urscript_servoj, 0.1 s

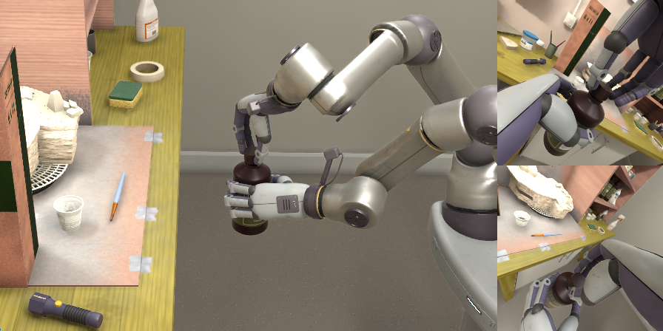R joints -36 44 68 -51 95 113, 565 -110 207, 0 -1 -100, 32 -95 1, 30, tips 19 27 137, 24 73 139, 6 74 138, -13 67 134. L joints -31 40 117 -3 -40 62, 565 -115 128, 19 -92 -34, -98 -20 1, 62, tips 18 -12 137, 26 -90 138, 5 -91 138, -16 -93 134. Camera 921 1193 1021, -22 -82 -53, -97 23 4
servoj([-0.6224, 0.7651, 1.1897, -0.8912, 1.6619, 1.9736]) # right
rq_move(182) # right
set_thumb([0.019, 0.027, 0.137]) # right
set_index([0.024, 0.073, 0.139]) # right
set_middle([0.006, 0.074, 0.138]) # right
set_ring([-0.013, 0.067, 0.134]) # right
servoj([-0.5430, 0.7031, 2.0427, -0.0489, -0.6901, 1.0834]) # left
rq_move(106) # left
set_thumb([0.018, -0.012, 0.137]) # left
set_index([0.026, -0.090, 0.138]) # left
set_middle([0.005, -0.091, 0.138]) # left
set_ring([-0.016, -0.093, 0.134]) # left

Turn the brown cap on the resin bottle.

servoj([-0.6127, 0.5940, 1.4837, -0.9690, 1.3310, 1.7205]) # right
rq_move(151) # right
set_thumb([0.017, 0.019, 0.136]) # right
set_index([0.025, 0.083, 0.138]) # right
set_middle([0.005, 0.082, 0.138]) # right
set_ring([-0.014, 0.080, 0.134]) # right
servoj([-0.5424, 0.7003, 2.0398, -0.0514, -0.6773, 1.0890]) # left
rq_move(141) # left
set_thumb([0.022, -0.051, 0.129]) # left
set_index([0.025, -0.074, 0.136]) # left
set_middle([0.005, -0.077, 0.135]) # left
set_ring([-0.017, -0.087, 0.133]) # left
